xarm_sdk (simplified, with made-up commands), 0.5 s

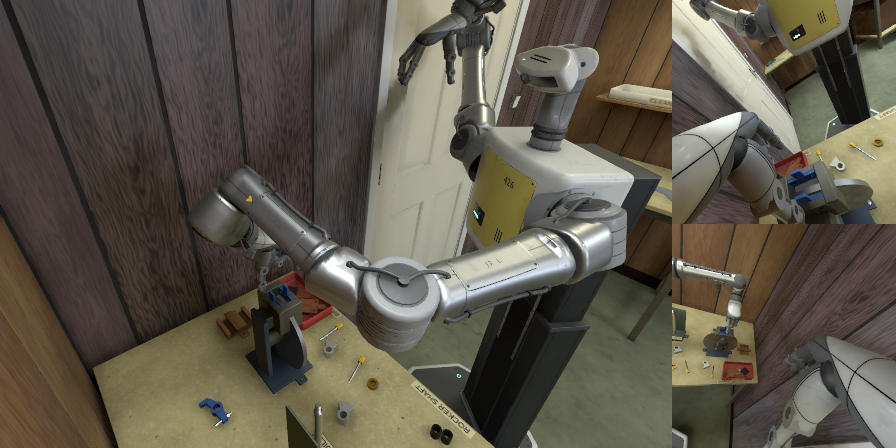R 256 -221 653, 0 0 -100, 100 0 0, 104, tips 9 -10 133, 25 112 135, 7 113 135, -11 113 131. L 630 73 288, -6 -3 -100, 72 69 -6, 58, tips 10 0 134, 16 -100 137, 7 -48 81, -11 -44 71. Base. Camera 589 696 817, -10 -84 -53, -99 10 3
right.set_servo_cartesian([256.3, -221.2, 653.2, -179.8, -0.1, 90.0])
right.set_gripper_position(850)
right.move_thumb(8.8, -10.0, 133.1)
right.move_index(24.9, 112.3, 134.9)
right.move_middle(6.5, 112.7, 135.3)
right.move_ring(-11.4, 113.1, 131.3)
left.set_servo_cartesian([630.3, 73.1, 287.9, -176.4, -1.0, 133.4])
left.set_gripper_position(476)
left.move_thumb(10.2, 0.3, 134.1)
left.move_index(16.2, -100.3, 137.0)
left.move_middle(7.1, -47.6, 80.6)
left.move_ring(-10.9, -43.7, 71.1)
base.move(0.0, 0.0, 0.0)

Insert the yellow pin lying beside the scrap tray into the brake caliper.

right.set_servo_cartesian([256.2, -220.9, 653.3, -179.9, -0.1, 90.0])
left.set_servo_cartesian([578.3, 47.2, 277.2, -177.2, -1.3, 152.8])
left.set_gripper_position(273)
left.move_thumb(14.2, -19.4, 122.6)
left.move_index(16.3, -85.9, 127.0)
left.move_middle(7.0, -47.4, 80.0)
left.move_ring(-10.9, -43.8, 71.4)
